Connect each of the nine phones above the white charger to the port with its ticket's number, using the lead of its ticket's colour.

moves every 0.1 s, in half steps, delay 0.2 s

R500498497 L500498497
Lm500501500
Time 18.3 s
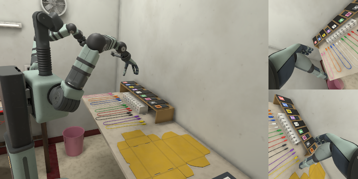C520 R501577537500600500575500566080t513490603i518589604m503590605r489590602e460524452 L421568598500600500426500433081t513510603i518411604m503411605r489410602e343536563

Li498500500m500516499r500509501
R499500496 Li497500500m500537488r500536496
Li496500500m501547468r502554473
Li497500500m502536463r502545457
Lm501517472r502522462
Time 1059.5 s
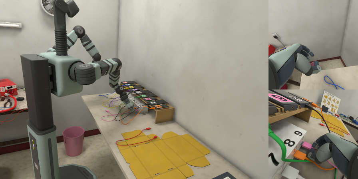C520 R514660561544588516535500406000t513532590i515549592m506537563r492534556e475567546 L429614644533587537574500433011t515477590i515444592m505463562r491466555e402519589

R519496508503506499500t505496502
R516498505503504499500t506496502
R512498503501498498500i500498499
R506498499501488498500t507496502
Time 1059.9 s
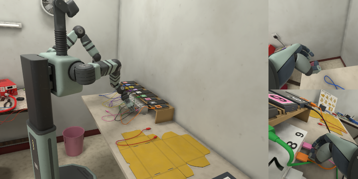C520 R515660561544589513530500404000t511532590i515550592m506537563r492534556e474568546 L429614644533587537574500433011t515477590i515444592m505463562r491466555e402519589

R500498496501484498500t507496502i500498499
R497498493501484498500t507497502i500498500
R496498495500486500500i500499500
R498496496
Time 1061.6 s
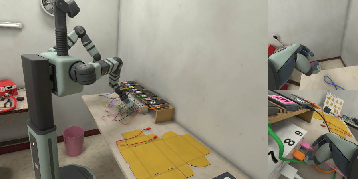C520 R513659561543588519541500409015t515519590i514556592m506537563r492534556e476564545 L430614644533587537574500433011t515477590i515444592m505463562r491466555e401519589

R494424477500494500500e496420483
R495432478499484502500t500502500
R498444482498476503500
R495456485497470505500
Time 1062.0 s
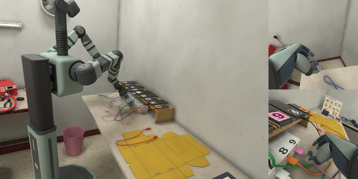C520 R511647557542588520543500410012t514522590i514556592m506537563r492534556e476550543 L430614644533587537574500433011t515477590i515444592m505463562r491466555e401519589

R490464489496466507500i500501500
R484468492496464507500
R477472492496464507500
R471478493495464504500
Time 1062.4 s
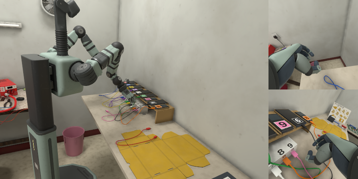C520 R510638554536590526559500419011t514523590i514556592m506537563r492534556e476537537 L430614644533587537574500433011t515477590i515444592m505463562r491466555e402519589

R467484495495464504500
R465490499495464504500
R465496499495464504500
R464500500493464503500
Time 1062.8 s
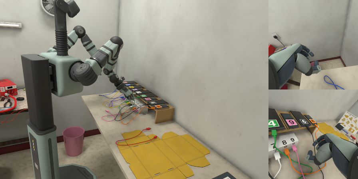C520 R504632553523592531581500442011t514523590i514557592m506537563r492534556e475529532 L430614644533587537574500433011t515477590i515444592m505463562r491466555e402519589

R463502502493464503500
R463504502493464503500
R466506502493464503500
R465506503494464501500
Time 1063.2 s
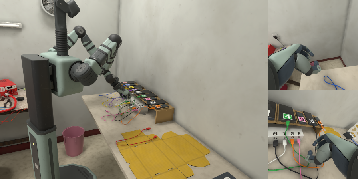C520 R496632554512594531594500466011t514523590i514557592m506537563r492534556e473526532 L430614644533587537574500433011t515477590i515444592m505463562r491466555e402519589

R465506503494464501500
R465506503494464501500
R465506503494464501500
R463506502493464500500
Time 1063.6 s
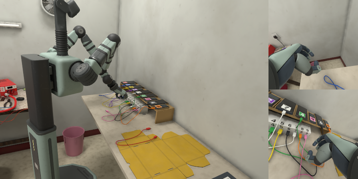C520 R488634555502596528600500493011t514523590i514557592m506537563r492534556e471526532 L430614644533587537574500433011t515477590i515444592m505463562r491466555e402519589

R465506503494464498500
R465510503494464498500
R465512503494464498500
R465514503494464498500
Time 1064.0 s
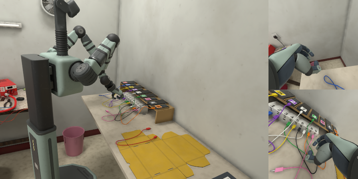C520 R480635556495597523598500521011t514523590i514557592m506537563r492534556e470526533 L430614644533587537574500433011t515477590i515444592m505463562r491466555e402519589

R467516503494464498500
R468518501495464497500e521522504
R471522500495464497500e526528505
R475528503495464497500
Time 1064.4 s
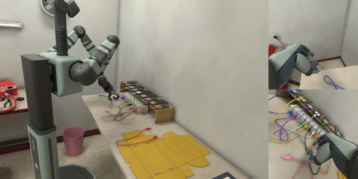C520 R472638557491598516588500547011t514523590i514557592m506537563r492534556e470529535 L429614644533587537574500433011t515477590i515444592m505463562r491466555e402519589

R480534501495468497500
R486542500497472498500
R490552501498480499500
R496558500
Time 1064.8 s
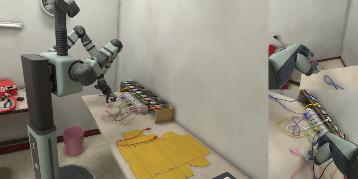C520 R467645557491599510573500569011t514523590i514557592m506537563r492534556e475536537 L430614644533587537574500433011t515477590i515444592m505463562r491466555e402519589

R498554496
R497542498500500500500
R497526498
hold
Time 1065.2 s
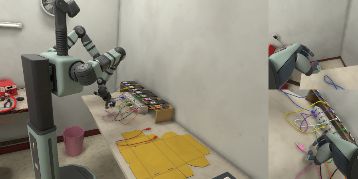C520 R466657557490599508566500575011t514523590i514557592m506537563r492534556e480548539 L430614644533587537574500433011t515477590i515444592m505463562r491466555e402519589

hold
hold
R492502502500504500500
R486506507500508500500
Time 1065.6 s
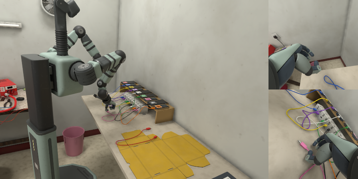C520 R466660557491599508566500575011t514523590i514557592m506537563r492534556e480552540 L430614644533587537574500433011t515477590i515444592m505463562r491466555e402519589

R481510511501510498500
R481514511501510498500e481536519
R487516506500506500500e504536505
R496514500e518526495
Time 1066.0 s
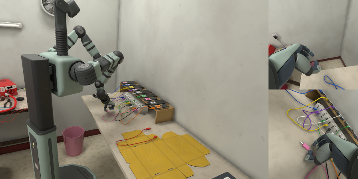C520 R463662559491599509570500572011t514523590i514557592m506537563r492534556e475554544 L430614644533587537574500433011t515477590i515444592m505463562r491466555e402519589

R500510496
R499508497
R498506499
hold
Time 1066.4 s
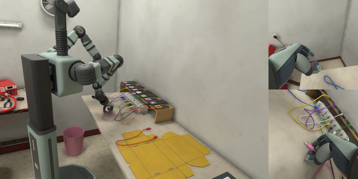C520 R462665560491599509572500570011t514523590i514557592m506537563r492534556e477560544 L430614644533587537574500433011t515477590i515444592m505463562r491466555e402519589

hold
Rt500502500i500498500
R499502497t500505500i500495500
hold
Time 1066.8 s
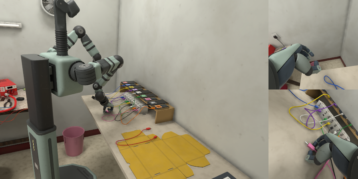C520 R462666560491599509572500570011t514523590i514556592m506537563r492534556e477561544 L429614644533587537574500433011t515477590i515444592m505463562r491466555e402519589

Ri500495500
Ri500495500
hold
Rt500498500i500500501
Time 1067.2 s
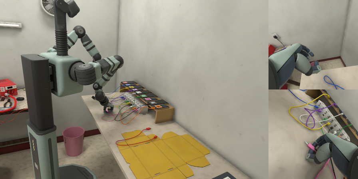C520 R462666560491599509572500570004t515527590i515552591m506537563r492534556e477561544 L429614644533587537574500433011t515477590i515444592m505463562r491466555e402519589

Rt500500499i500499499m500500499r500500499
Rt501502498i501497498m500500497r500500497
hold
Rt501504499i501496499m500500497
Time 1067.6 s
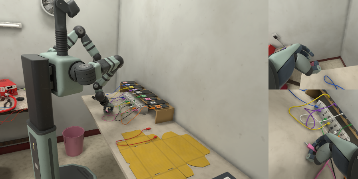C520 R462666560491599509572500570004t514527590i515550591m506537562r492534555e477561544 L430614644533587537574500433011t515477590i515444592m505463562r491466555e402519589

Rm500500497r500500498
Rr500500498
R497500498t500504499i500496499m500500497r500500498
Rr500500498
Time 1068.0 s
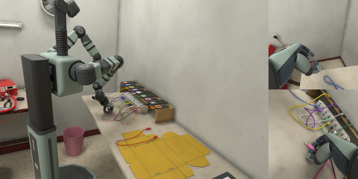C520 R462666560491599509572500570002t515528590i516549591m506537558r492534552e477561544 L430614644533587537574500433011t515477590i515444592m505463562r491466555e402519589

Rm500500497r500500498
hold
Ri501495498m500500498r500501498
hold
R498498496t500505498i501494498m500501498
R499484497t501509497i502492496m500501499r500501499
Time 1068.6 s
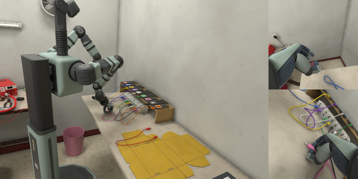C520 R462666560491599509572500570002t515528590i515549591m506537554r492534549e477561544 L430614644533587537574500433011t515477590i515444592m505463562r491466555e402519589

R499464497500502500500t501509496i502491495
R501446498501504498500t501510496i502490495
R502438497501508498500
R503444495498520499500
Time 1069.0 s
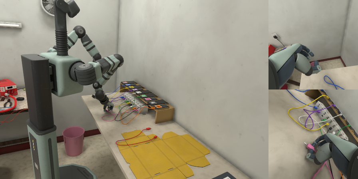C520 R462664560491599509572500570002t515528590i516548592m506538553r492535548e477558544 L430614644533587537574500433011t515477590i515444592m505463562r491466555e402519589

R505456496498532499500
R506462494499536497500
R507462493501536498500
R509462494500536500500e492472490
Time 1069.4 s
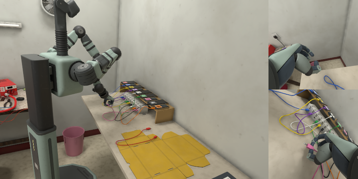C520 R463651559493599509581500558002t514528590i520547592m506538553r492536547e472547544 L429614644533587537574500433011t515477590i515444592m505463562r491466555e402519589

R510464492498536499500t503510495i497490494
R513464492498536499500e486464489
R513464492498536499500e478456486
R514466490498534499500
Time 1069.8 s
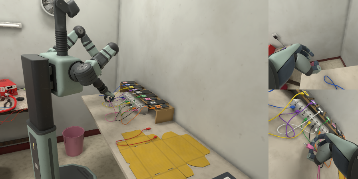C520 R465644558496599511593500537002t514528590i520547592m506538553r492536547e468540542 L429614644533587537574500433011t515477590i515444592m505463562r491466555e402519589

R518468490499534497500
R523472491500536500500
R527476491498536499500e504476483
R530478491498536499500e495474485
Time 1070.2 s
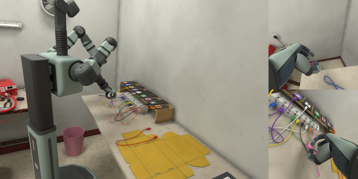C520 R469635556500599510600499507002t515528591i520547592m506538553r492536547e465532539 L429614644533587537574500433011t515477590i515444592m505463562r491466555e402519589

R530480491498536499500t504510495i498490493e503482485
R533484490498536499500
R534488491500536500500
R536490492500536500500t501510495i501491495
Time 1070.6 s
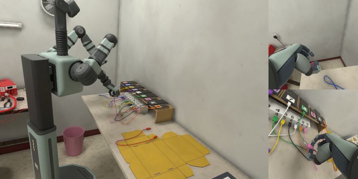C520 R476630555503600508598498480002t515528590i519548592m506538553r492536547e466527535 L430614644533587537574500433011t515477590i515444592m505463562r491466555e402519589

R536492492498536499500
R536494492498534499500e508502498
R536496492498534499500e500500500
R535496494498536499500e506506502
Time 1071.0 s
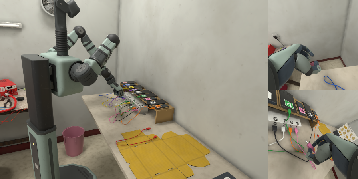C520 R484628553505600507588498453002t518528591i515547592m506538553r492536547e470527533 L430614644533587537574500433011t515477590i515444592m505463562r491466555e401519589

R535498497500536500500e515512503
R537500498500536500500
R537502498499536502500
R536504500499536502500
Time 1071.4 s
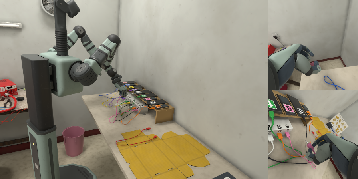C520 R491628553507600504575497434002t518528591i515548592m506538553r492536547e472528533 L429614644533587537574500433011t515477590i515444592m505463562r491466555e402519589

R538508501498534499500e505526515
R546514506498528499500e496532521
R555520514500520500500t499511495e502542523
R564526520500510500500
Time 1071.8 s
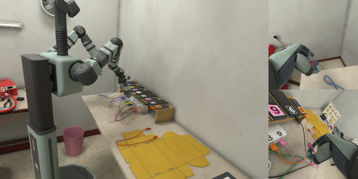C520 R501629553507600501551497414002t518528591i515548592m506538553r492536547e475532535 L430614644533587537574500433011t515477590i515444592m505463562r491466555e402519589

R567530522
R561524520
R550516518501500498500
R535510513
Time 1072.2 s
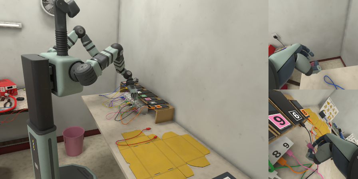C520 R514635557506600500543497410002t517528591i515548592m506538553r492536547e476543540 L430614644533587537574500433011t515477590i515444592m505463562r491466555e401519589

R521504509
R509500504
hold
hold
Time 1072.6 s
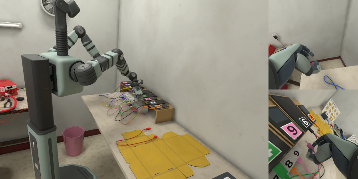C520 R523638560507600500543497410002t517528591i515548592m506538553r492536547e476550543 L430614644533587537574500433011t515477590i515444592m505463562r491466555e401519589

hold
Rt498510495i502491494
R499500497497498501500
R502500497491494499500
R503500499487492499500
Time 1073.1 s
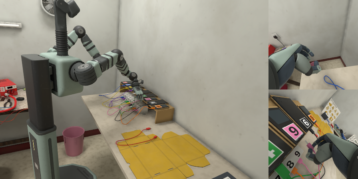C520 R524638561507600500543497410002t517528591i515548592m506538553r492536547e476551543 L430614644533587537574500433011t515477590i515444592m505463562r491466555e401519589

R502500501487492499500
R502502501488492497500
R503500499486492496500
R504500498485490497500
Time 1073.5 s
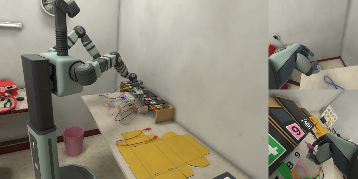C520 R524638561508599492548489413002t515528591i515548592m506538553r492536547e472555546 L430614644533587537574500433011t515477590i515444592m505463562r491466555e401519589

R503500499487490499500
R500500500491494499500
hold
hold
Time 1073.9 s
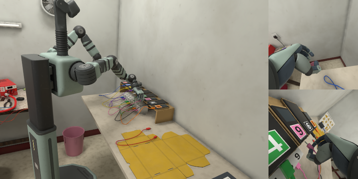C520 R525639562511598482554479418002t515528591i515548592m506538553r492536547e467562549 L430614644533587537574500433011t515477590i515444592m505463562r491466555e401519589

R500498496
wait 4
R499498494
hold
hold
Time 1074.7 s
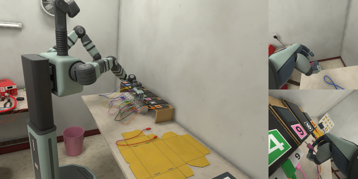C520 R525639562511598481554478419002t515528591i515548592m506538553r492536547e466564550 L430614644533587537574500433011t515477590i515444592m505463562r491466555e401519589

hold
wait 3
R498500496504502500500
R498500496511506502500
R499498497513510501500
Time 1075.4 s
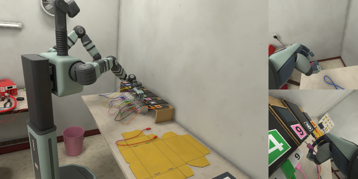C520 R525639562511598481554478419002t515528591i515548592m506538553r492536547e466563549 L430614644533587537574500433011t515477590i515444592m505463562r491466555e401519589

R499498497512510503500
R497500498512508503500
R497498498512508500500
R497498498507506500500
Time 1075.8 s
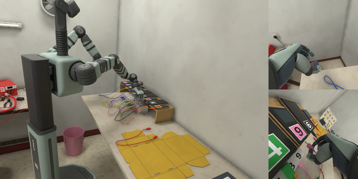C520 R525639562508599489549487414002t515528591i515548592m506538553r492536547e470560548 L430614644533587537574500433011t515477590i515444592m505463562r491466555e401519589

hold
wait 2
R499498497
hold
hold
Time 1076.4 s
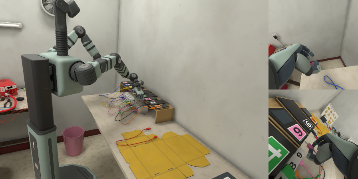C520 R525639562507600493546491412002t515528591i515548592m506538553r492536547e472557546 L430614644533587537574500433011t515477590i515444592m505463562r491466555e401519589

R499498497i502489493
R501498498
R503498499
R503498499
R503498499
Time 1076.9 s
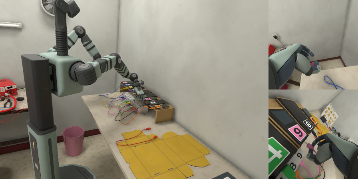C520 R526639562507600493546491412002t515528590i518548592m506538553r492536547e472558546 L430614644533587537574500433011t515477590i515444592m505463562r491466555e401519589

R504498498
R498498496
R498498496
hold
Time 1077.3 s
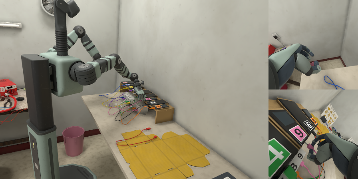C520 R526639563507600493546491412002t514528590i519548592m506538553r492536547e472559546 L429614644533587537574500433011t515477590i515444592m505463562r491466555e401519589

Rt503510496
hold
hold
hold
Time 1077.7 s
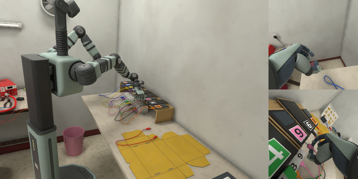C520 R526639563507600493546491412002t514528591i519548592m506538553r492536547e472558546 L430614644533587537574500433011t515477590i515444592m505463562r491466555e401519589

R498498496500506504500
R498498496498510506500
R497498498497510508500
R497496498497512508500
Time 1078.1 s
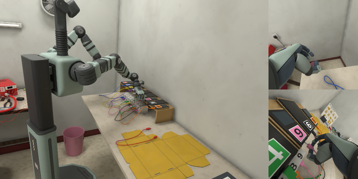C520 R526638563506600493544491411002t515528591i519547592m506538553r492536547e472559546 L429614644533587537574500433011t515477590i515444592m505463562r491466555e401519589

R497496498498512506500
R497498498498510506500t503510495
R499500494500506504500
R501500491
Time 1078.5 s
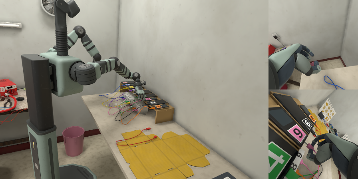C520 R525638563500600491537492408002t515528591i519547592m506538553r492536547e471565548 L430614644533587537574500433011t515477590i515444592m505463562r491466555e401519589

R501500491
hold
hold
hold
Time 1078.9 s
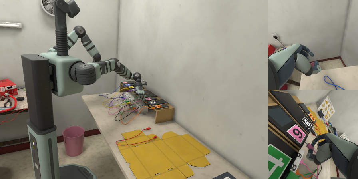C520 R526638562498600491535492407002t516528591i519547592m506538553r492536547e471566548 L430614644533587537574500433011t515477590i515444592m505463562r491466555e401519589

hold
R497498498
hold
hold
hold
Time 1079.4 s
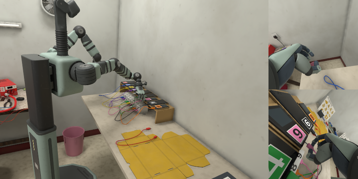C520 R526638563498600491535492407002t516528591i519547592m506538553r492536547e471566548 L430614644533587537574500433011t515477590i515444592m505463562r491466555e401519589

R498498499
R497498501t503511495
hold
hold
hold
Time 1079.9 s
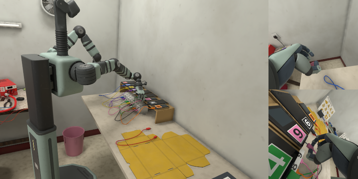C520 R525638563498600491535492407002t516528591i519547592m506538553r492536547e471567548 L430614644533587537574500433011t515477590i515444592m505463562r491466555e401519589

hold
hold
R496498495
hold
R495500492502496497500
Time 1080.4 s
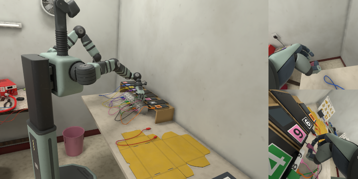C520 R525638563498600491535492407002t517528591i519548592m506538553r492536547e471567548 L430614644533587537574500433011t515477590i515444592m505463562r491466555e401519589

R495500492503490492500
R494498494503490492500
R496498495503492495500
R498498496502494497500
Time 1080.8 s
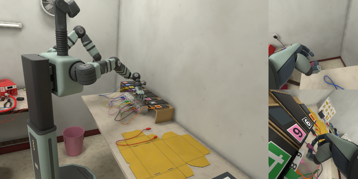C520 R525639563501600492538492408002t517528591i519547592m506538553r492536547e471564547 L430614644533587537574500433011t515477590i515444592m505463562r491466555e401519589

hold
hold
hold
hold
